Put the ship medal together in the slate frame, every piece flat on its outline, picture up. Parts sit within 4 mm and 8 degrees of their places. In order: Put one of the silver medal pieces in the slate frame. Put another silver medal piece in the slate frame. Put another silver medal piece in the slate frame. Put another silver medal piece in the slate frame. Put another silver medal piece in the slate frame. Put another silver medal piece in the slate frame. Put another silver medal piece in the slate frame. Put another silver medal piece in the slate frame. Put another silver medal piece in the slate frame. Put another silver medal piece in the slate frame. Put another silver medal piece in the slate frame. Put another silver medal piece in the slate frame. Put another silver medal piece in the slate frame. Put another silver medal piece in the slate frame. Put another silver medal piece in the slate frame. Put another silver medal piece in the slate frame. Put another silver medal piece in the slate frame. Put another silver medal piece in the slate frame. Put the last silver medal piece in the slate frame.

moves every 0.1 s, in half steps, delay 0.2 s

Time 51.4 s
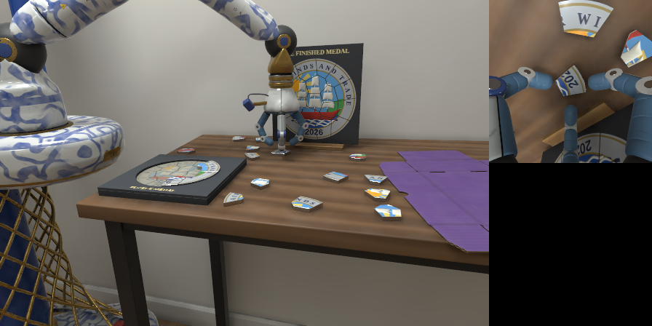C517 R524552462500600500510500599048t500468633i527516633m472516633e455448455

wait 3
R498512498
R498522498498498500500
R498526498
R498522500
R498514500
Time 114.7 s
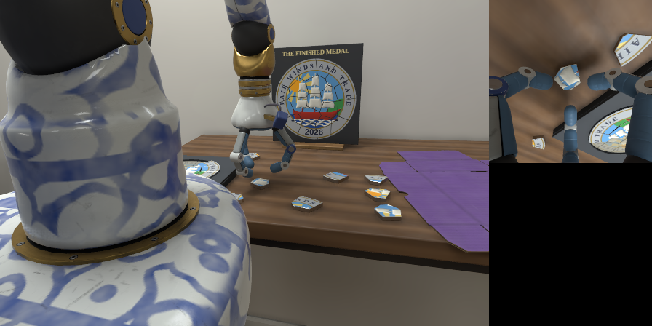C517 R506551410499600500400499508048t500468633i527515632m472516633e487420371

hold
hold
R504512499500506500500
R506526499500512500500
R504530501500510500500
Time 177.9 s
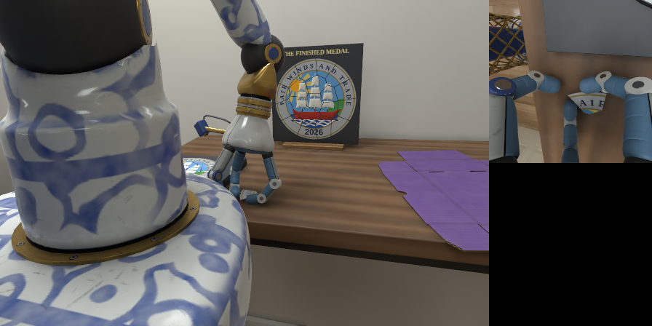C517 R497557391478595480571530564028t500478633i519511632m481511633e470428384

R493498495i501501501
hold
hold
hold
R500486500t500495500i505503500m495503500
R500470500500502498500t500490500i508505500m491506500
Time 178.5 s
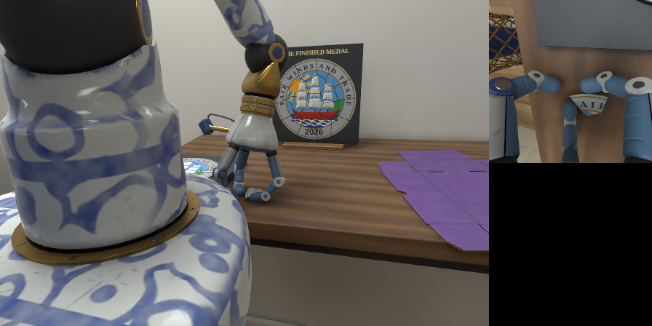C517 R498556392478596480571530564028t500478633i519511633m481510633e471429384

R502464500505518493500m492505500
R504466503508538487500
R509468508511556482500e474468461
R514474513510564477500
R517490517509570473500
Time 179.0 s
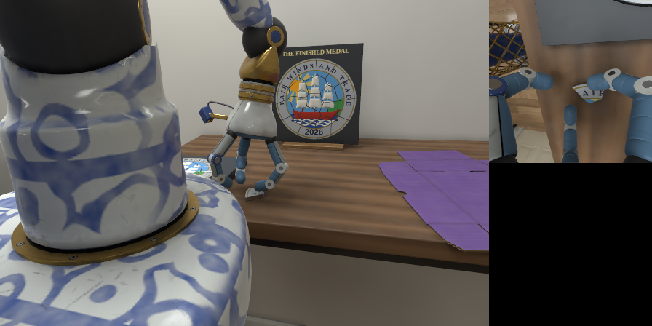C517 R498550392480597486580524554047t500468633i527516633m473516633e469423378

R521506520507568473500
R516522515504552478500
R510532510502532486500
R506524503501516494500
hold
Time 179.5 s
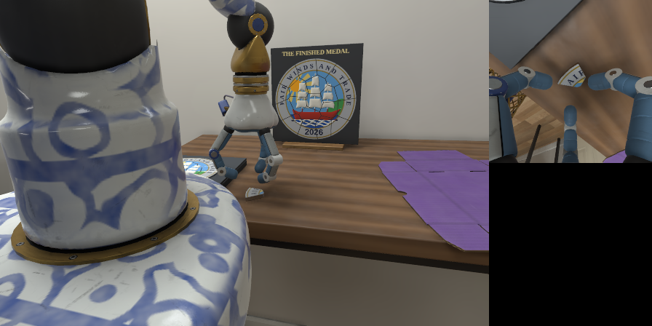C517 R503549397497600500600503502048t500467633i527516633m472516633e461422375

R500500500
hold
hold
hold
R500512500
R500524500
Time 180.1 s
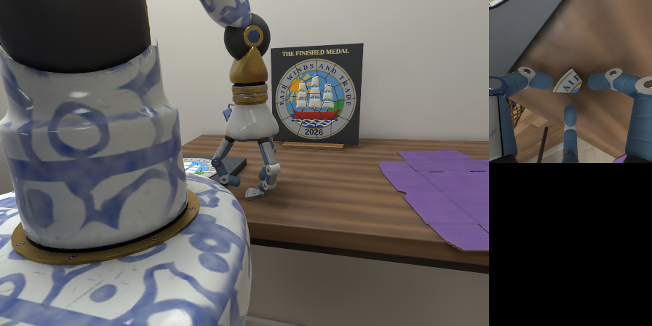C517 R503552397500600500600500495048t500467633i527516633m472516633e460424378

R500528502
R500524500
hold
R500504500
Ri501500500
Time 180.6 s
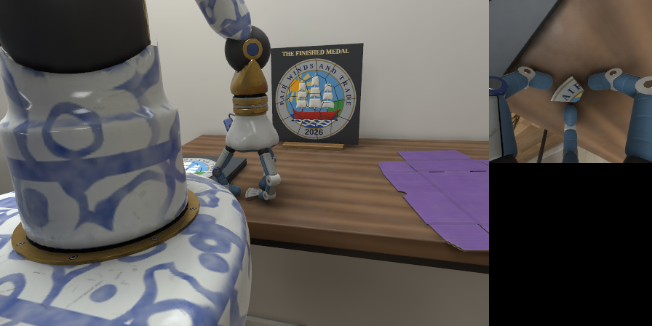C517 R503557398500600500600500495048t500467633i527516633m472516633e463426381

R498502500498500500500t500503500i498498500m503499500
Rt500505500i496497500m505498500
hold
Ri496498500m504497500
Rt500506500i496498500m504497500
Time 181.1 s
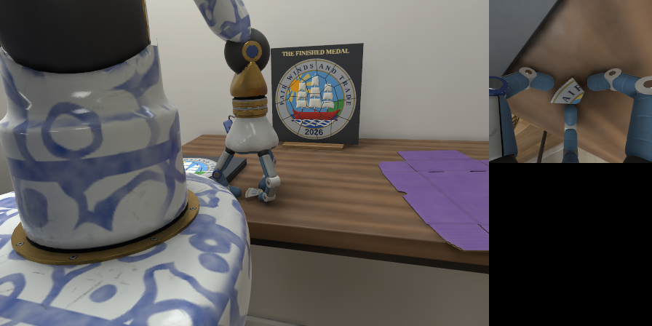C517 R503558398500600500600500495044t500470632i526515632m474515632e463427382

Rm504497500
Ri496498500m504498500
Rt500502500m504498500
Rt500498500i496498500m500500501
Rt500499500i498499500m502499499
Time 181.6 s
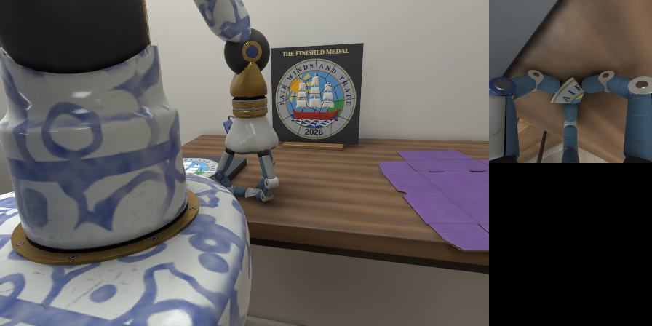C517 R503558397500600500600500495031t500477632i521512632m480512632e463427382

Rt500502498i495497497m505497496
Rt500506497i492496495m509495494
Ri492496495
Rm508496496
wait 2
R500488500
R500474500
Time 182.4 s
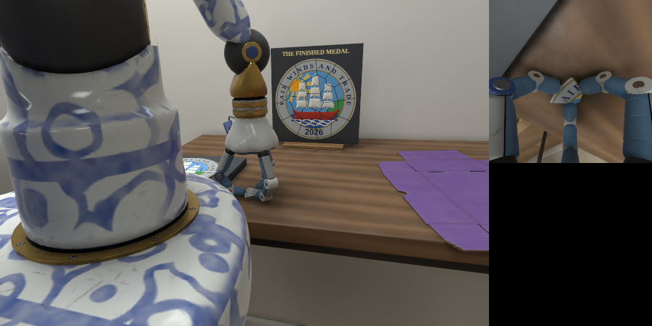C517 R503558397500600500600500495027t500478631i519510631m481510631e463427382

R495454503500502500500
R484440511502506498500
R452448532500510498500e437484463
R420466553500514500500e421500474
R401482568500516500500e418514484
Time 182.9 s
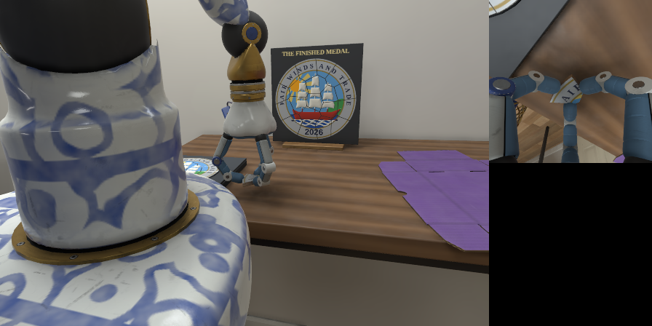C517 R502550398500600500600500494027t500478631i518510631m481510631e458422376

R399488568500518500500
R397494568500518500500
R397500570502520500500
R397504570502520500500
R399508568502518502500
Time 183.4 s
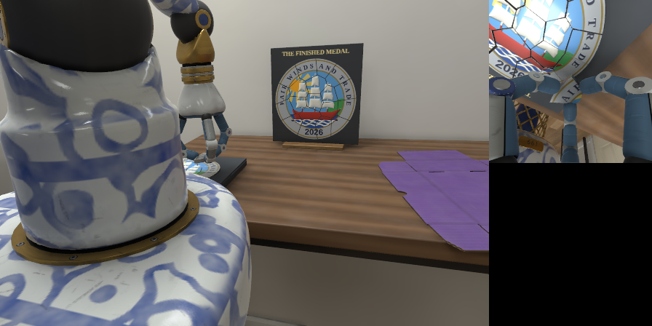C517 R478544414501600499598499479027t500478631i518510631m481510631e438425371

R401512566502516502500e446546507
R411518560502514502500e452548510
R441528539
R473532518502504500500
R493522507
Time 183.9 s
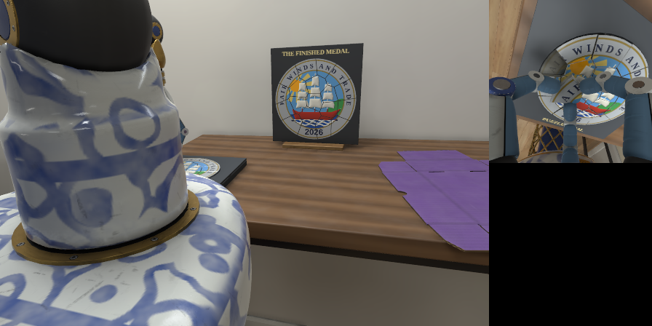C517 R452547431501600499593499464027t500478631i518510631m481510631e423437372

hold
hold
hold
R502500500
hold
